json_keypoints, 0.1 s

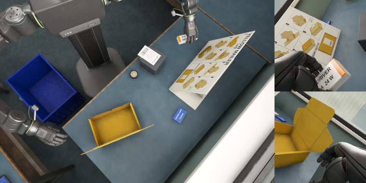R 529 -277 163, 15 29 -95, 81 51 29, 40, tips 12 13 105, 18 66 105, 3 66 106, -10 66 102, -23 67 92. L 311 516 133, 2 11 -99, -98 17 0, 37, tips 13 -9 105, 18 -59 106, 3 -59 105, -10 -59 102, -23 -53 92. Base. Camera 704 27 1045, -24 11 -96, 41 91 1
{"right": {"points": [510.7, -311.5, 276.1, 504.5, -292.5, 153.9, 553.4, -261.6, 171.2], "thumb": [12.2, 12.7, 104.7], "index": [18.0, 65.6, 105.1], "middle": [2.9, 65.6, 105.5], "ring": [-10.2, 65.7, 102.5], "little": [-22.8, 67.4, 91.5]}, "left": {"points": [308.5, 503.6, 252.4, 283.0, 521.2, 133.0, 339.0, 511.3, 133.1], "thumb": [13.4, -9.4, 104.5], "index": [18.0, -58.8, 105.6], "middle": [3.2, -58.9, 105.5], "ring": [-10.5, -58.9, 101.9], "little": [-22.9, -53.3, 91.7]}, "base": [0.0, 0.0, 0.000]}

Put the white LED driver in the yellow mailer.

{"right": {"points": [510.6, -311.7, 276.0, 504.4, -292.6, 153.9, 553.3, -261.7, 171.2], "thumb": [12.3, 12.0, 104.6], "ring": [-10.2, 65.8, 102.4], "little": [-22.9, 67.5, 91.5]}, "left": {"points": [344.0, 459.2, 253.7, 329.3, 479.1, 134.4, 368.5, 462.9, 134.4], "thumb": [13.9, -29.4, 101.5], "index": [17.5, -46.5, 102.3], "middle": [3.4, -52.8, 103.4], "ring": [-10.3, -57.1, 101.6], "little": [-23.0, -53.3, 91.7]}}
